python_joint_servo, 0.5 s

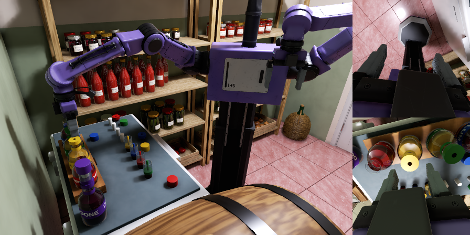R joints 127 24 -44 58 48 -82 19, 489 -639 1075, 0 0 -100, -75 -66 0, 58. L joints 155 39 65 122 -7 -103 101, 321 102 1239, 0 0 -100, 0 -100 0, 94. Torso joints 824. Base. Camera 1154 -123 1522, -87 -16 -47, -18 98 0
right.servo_j([2.212, 0.425, -0.772, 1.015, 0.831, -1.437, 0.323])
right.gripper.move(0.058)
left.servo_j([2.708, 0.685, 1.130, 2.131, -0.118, -1.793, 1.762])
left.gripper.move(0.094)
torso.move(0.824)
base.move(0.000, 0.000, 0.000)

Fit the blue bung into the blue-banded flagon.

right.servo_j([2.456, 0.218, -0.884, 1.661, 0.790, -1.097, 0.026])
left.servo_j([2.708, 0.683, 1.131, 2.129, -0.118, -1.792, 1.762])
